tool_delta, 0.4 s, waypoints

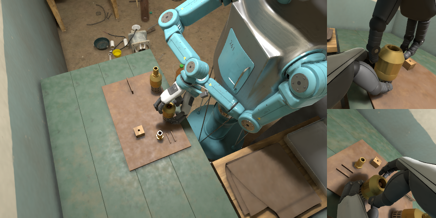R 48 770 427, 1 100 -1, -93 0 -36, 64, tips 14 7 124, 24 86 125, 7 86 125. L 51 837 428, -79 59 -15, -18 0 98, 42, tips 15 -18 124, 20 -75 126, 4 -76 126. Base. Camera 1664, 3 88 48, 100 -3 0

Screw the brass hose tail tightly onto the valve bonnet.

R512510459500500479501t500500500i500500500m500500500 L500500499500500499486t506462487i500526492m500515496 B500500500
